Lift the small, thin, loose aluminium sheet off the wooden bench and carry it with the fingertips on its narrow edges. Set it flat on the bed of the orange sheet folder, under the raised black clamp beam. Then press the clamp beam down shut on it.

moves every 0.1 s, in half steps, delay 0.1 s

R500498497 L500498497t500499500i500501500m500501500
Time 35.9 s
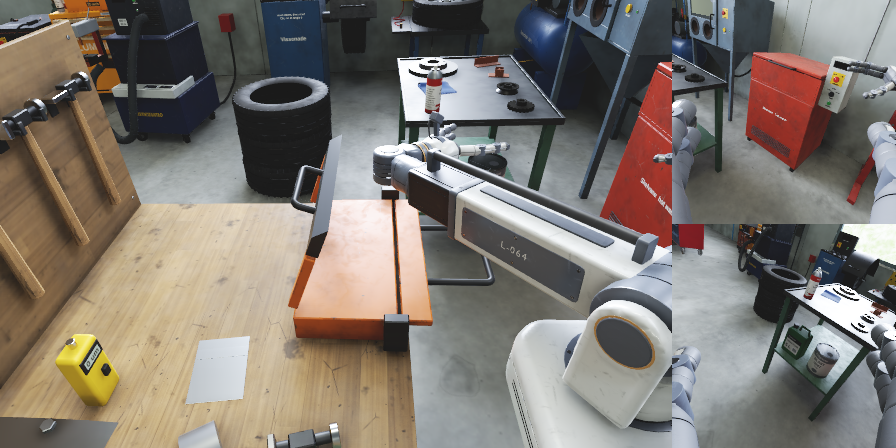C537 R688621471446520582574465557126t500425646i512574647m488574647e710607399 L572616470585507552553486416126t500575645i512426647m488426647e532608416

L489492489499500501500t500491500i500509500m500509500
L471486472497500506500t500488500i500512500m500512500
L457480461492498514500t500489500i500511500m500511500
L453476457486496526500t500492500i500501500m500501500
L459478459483494531500t500496502i500504501m500504501
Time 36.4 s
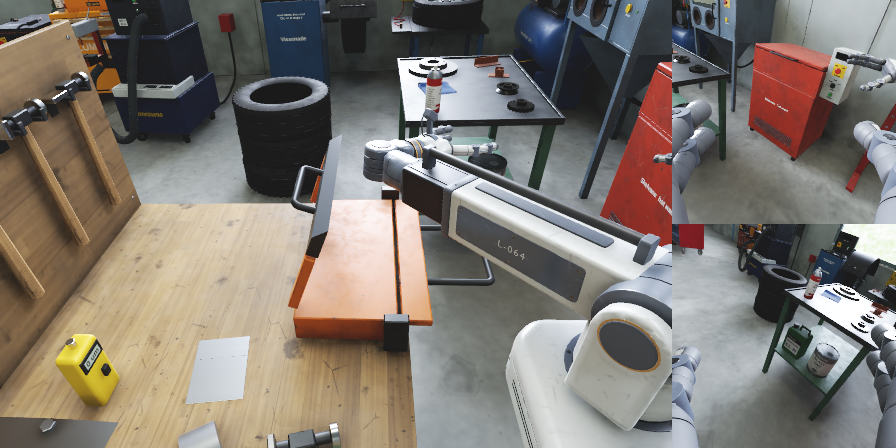C537 R688621471446520582574465557126t500425646i512574647m488574647e710607399 L565613464584515553554486417108t500563646i512438647m488438647e529604412

L464480465482494533500t500502500i500504500m500504500
L470482471482494533500t500501499i500504499m500504499
L473484473482494533500t500499498i500503499m500503499
L476484473482494533500t500497500i500499500m500499500
L476484473482494533500t500489501i500509501m500509501
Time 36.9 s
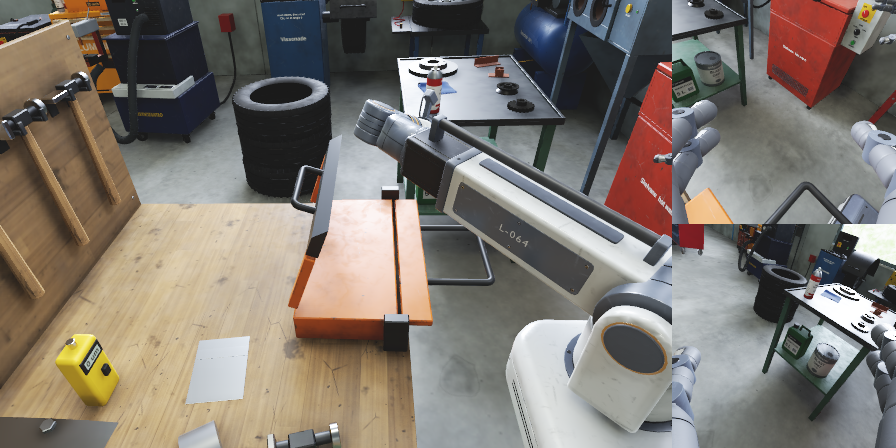C537 R688621471446520582574465557126t500425646i512574647m488574647e710607399 L555609455569551551563492423102t500561645i512442647m488442647e528582404

L476486476482492533500t500498500i500501500m500501500
L476486476481492531500t500495500i500506500m500506500
L477486475481492531500t500504499i500496499m500496499
L477486475482492533500
L477488475483490531500
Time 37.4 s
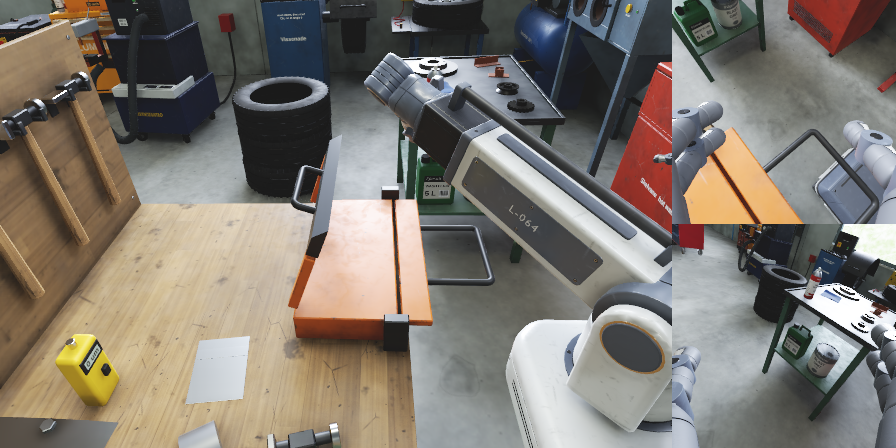C537 R688621471446520582574465557126t500425646i512574647m488574647e710607399 L548607449549574546570498428095t500557646i512445647m488445647e532570402

L477488475483490531500i500498500m500498500
L479488476482490533500
L479488476482490533500
L479490473483490531500
L476490473485488533500
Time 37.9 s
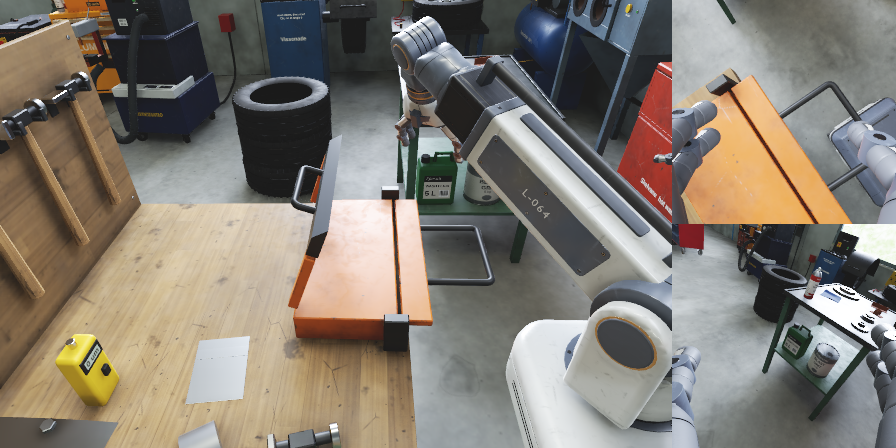C537 R688621471446520582574465557126t500425646i512574647m488574647e710607399 L542605443521591536575509434100t500559645i512442646m488442646e540560401

L471488469485486533500
L466488464485486533500
L453486451488484527500
L439484437489480520500
L427484426492480511500
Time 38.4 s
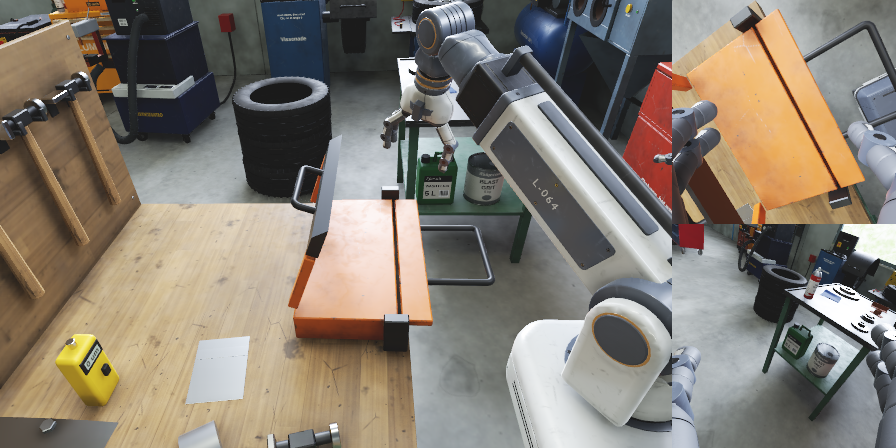C537 R688622471446520582574465557126t500425646i512574647m488574647e710607399 L531602433491596525579522443100t500559645i512442647m488442647e547555399

L424486420496480504500
L423490419497480503500
L423492419497480503500
R500498500 L424496417497480503500
L424500417499480501500
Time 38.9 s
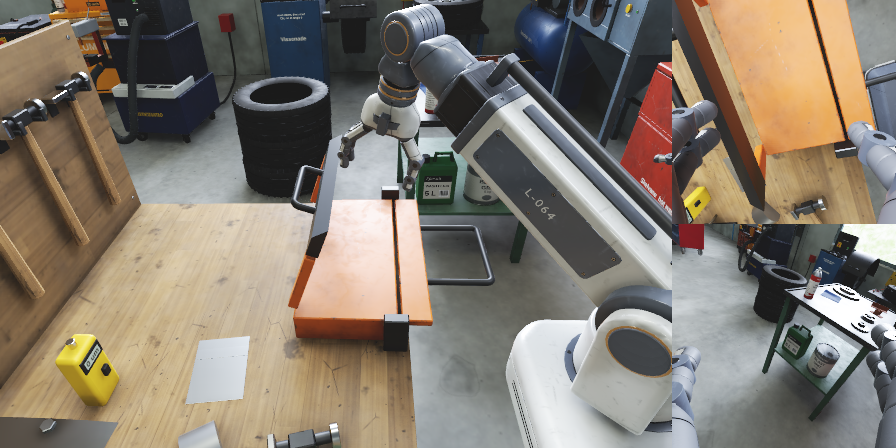C537 R688621471446520582574465557126t500425646i512574647m488574647e710607399 L510600412483597519587524457100t500559645i512442647m488442647e536553385

L426506416499478501500
L426512416497478503500
L428518416497480503500
L430524417497480503500
L433532420497480503500
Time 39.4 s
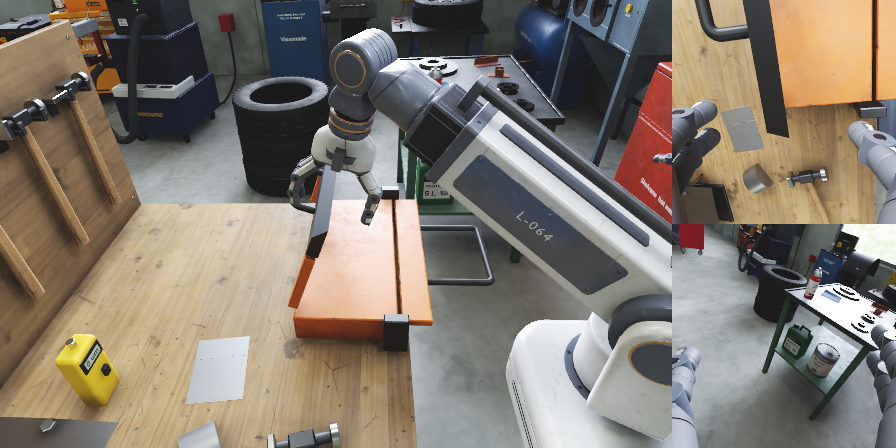C537 R688621471446520582574465557126t500425646i512574647m488574647e710607399 L490603390479597515594525474100t500559645i512442647m488442647e523555370

L433542423497480503500
L431552430500480503500
L430558440500480503500
L426562453499480504500
L420566467501480504500
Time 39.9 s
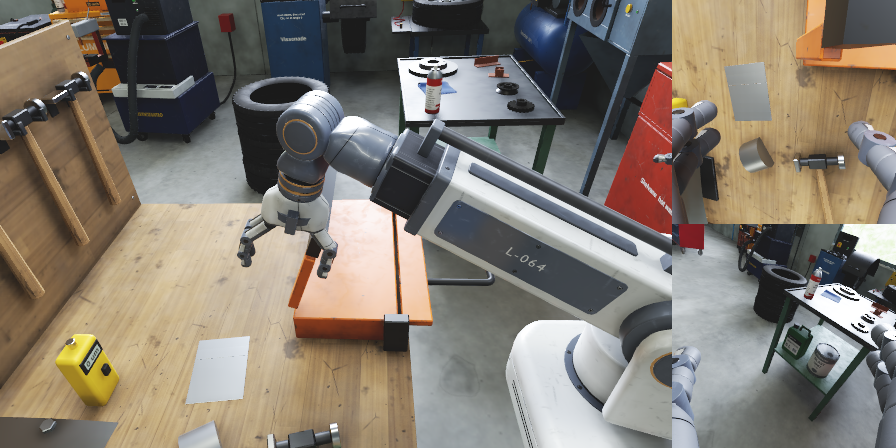C537 R688621471446520582574465557126t500425646i512574647m488574647e710607399 L471617372475596510596526492100t500559645i512442647m488442647e510565358

L416566485503484503500
L412564504503486503500
L417562519500490503500
L425560528501494501500
L445554527501496501500
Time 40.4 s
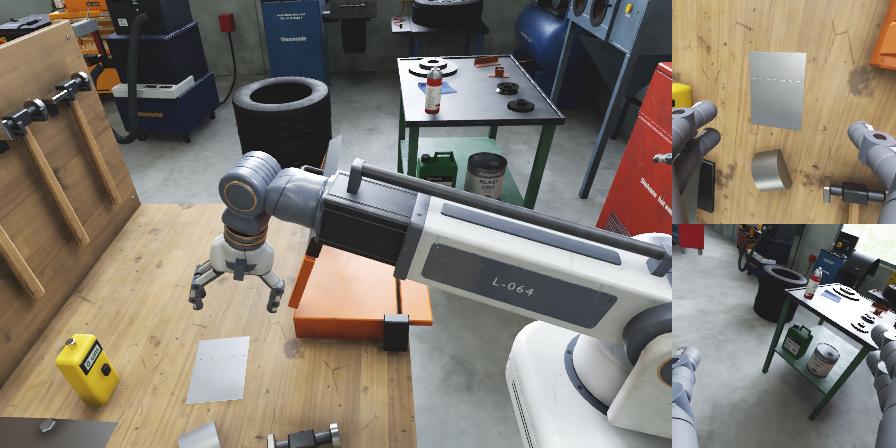C537 R688621471446520582574465557126t500425646i512574647m488574647e710607399 L449635372472596508596527504100t500559645i512442647m488442647e491579358

L468546519
L486530509
L497512503
hold
hold
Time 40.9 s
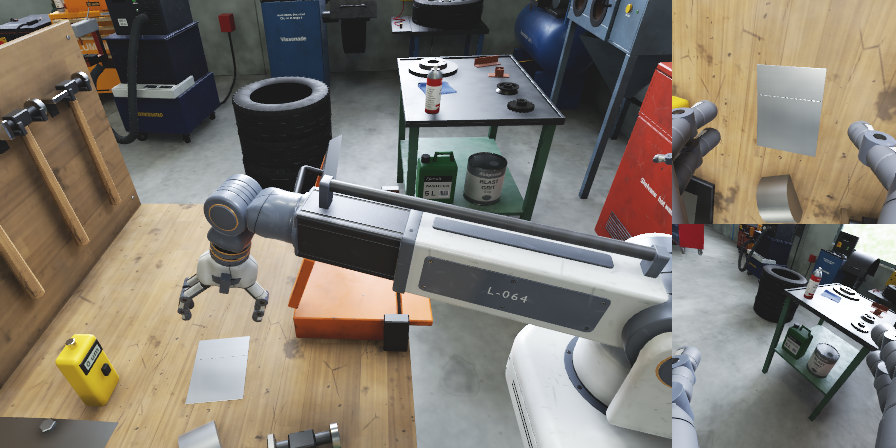C537 R688621471446520582574465557126t500425646i512574647m488574647e710607399 L442644375472596508596528506100t500559645i512442647m488442647e483587362

hold
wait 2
L501494499
hold
hold
L499500499
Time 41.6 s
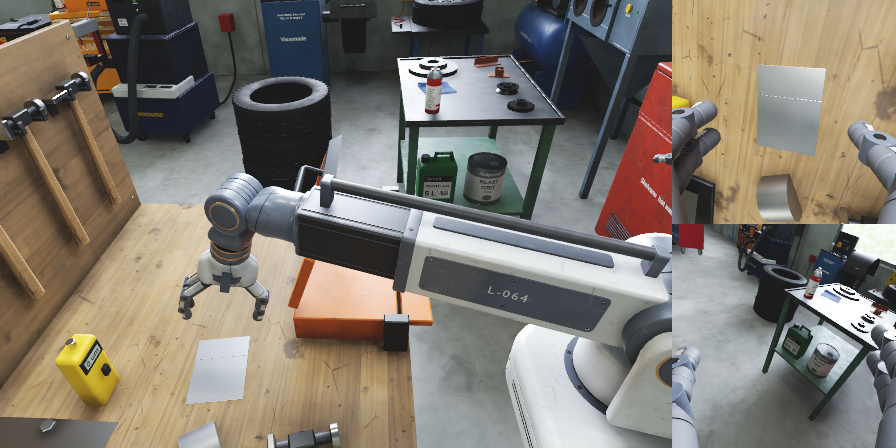C537 R688621471446520582574465557126t500425646i512574647m488574647e710607399 L442643375472596508596528506100t500559645i512442647m488442647e483587362

L494510494499500493500
L490524490497500486500
L483540486494498477500
L477552483493498473500
L473562482493500470500
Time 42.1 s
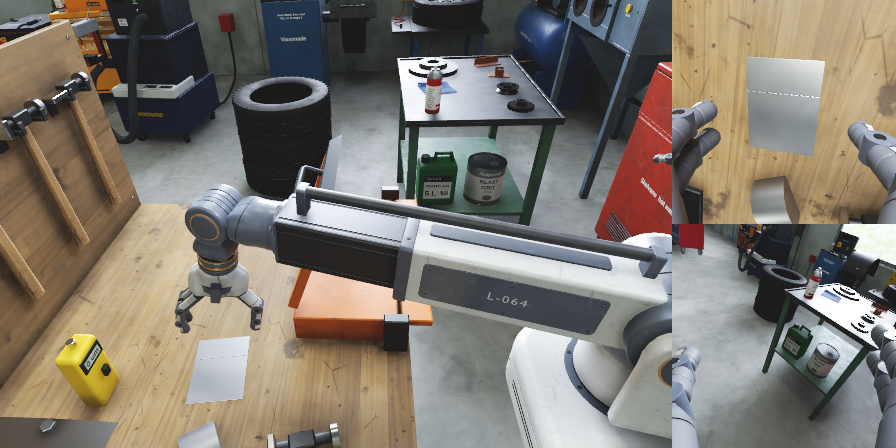C537 R688621471446520582574465557126t500425646i512574647m488574647e710607399 L439651373486599504599514506100t500559645i512442647m488442647e471592363

L476570482493500473500
L483568486496498482500
L491560492
L496542496
L500528497
